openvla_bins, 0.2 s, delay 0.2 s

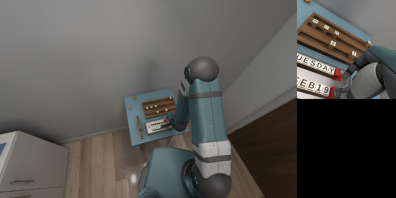R 140 174 887, -11 60 79, 6 -79 61, 13, tips 15 27 124, 15 67 126, 6 44 74. Base. Head 14 56. Camera 899, 0 -56 -83

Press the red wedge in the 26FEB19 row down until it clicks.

128 132 135 128 128 128 8 128 131 128 129 127 128 128 128 128 128 128 128 128 128
